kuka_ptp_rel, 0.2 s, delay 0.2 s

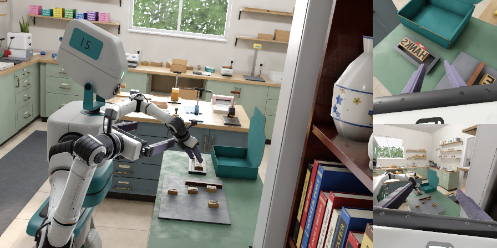R joints 21 59 48 112 -48 88 -8, 330 -317 1330, 47 88 -7, 87 -48 -13, 128. L joints 92 76 -98 121 -131 87 95, 481 454 964, 43 45 -78, 72 -69 0, 56. Torso joints 372. Base. Camera 449 -1414 1704, -2 96 -29, 99 5 10

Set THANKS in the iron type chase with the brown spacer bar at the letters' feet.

L: PTP_REL {A1 -1.14, A2 3.74, A3 0.30, A4 4.43, A5 0.34, A6 -8.03, A7 -10.34}
